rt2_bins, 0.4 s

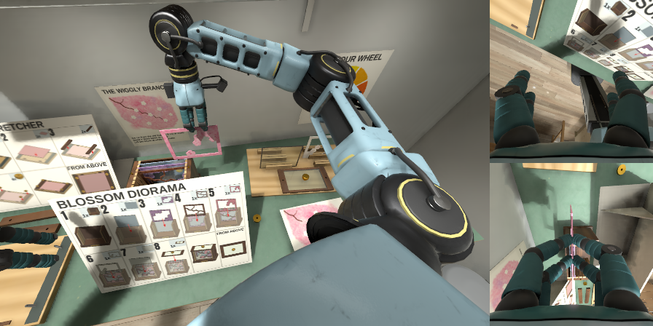R 509 -172 1085, -2 1 -100, -87 49 2, 0, tips 19 -4 129, 19 7 130, -19 7 130, -19 -4 130. L 338 217 1125, 0 0 -100, 0 -100 0, 112, tips 19 66 131, 19 -66 131, -19 -66 131, -19 66 131. Base. Head -36 51. Camera 115 -45 1401, 51 -38 -78, -59 -80 0

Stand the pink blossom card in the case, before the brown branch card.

0 135 194 126 128 128 128 255 128 128 128 128 128 128 128 128 128 128 128 128 128 128 128 128 128 128 0 128 128 128 128 128 128 128 128 128 128 128 128 128 128 128 128 128
